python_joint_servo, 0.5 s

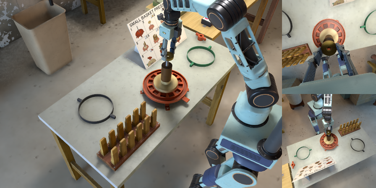R joints -23 30 -52 102 26 61 -28, 482 -140 283, 0 0 -100, -19 -98 0, 53. Torso joints 408. Base. Camera 77 817 1176, 33 -56 -76, -87 -50 -1
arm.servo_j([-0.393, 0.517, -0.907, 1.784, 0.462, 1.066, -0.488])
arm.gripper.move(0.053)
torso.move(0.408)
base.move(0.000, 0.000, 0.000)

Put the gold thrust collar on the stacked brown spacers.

arm.servo_j([-0.361, 0.561, -0.862, 1.822, 0.506, 0.991, -0.518])
arm.gripper.move(0.043)
